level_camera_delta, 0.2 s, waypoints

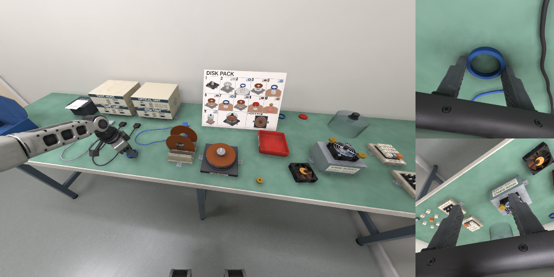R 513 229 114, 14 96 26, -88 0 48, 64. L -362 518 415, 17 97 17, -72 0 69, 49. Base. Head 0 46. Camera 534, 0 72 70, 100 0 0

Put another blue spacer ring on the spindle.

L499468499500500500490 B500500500
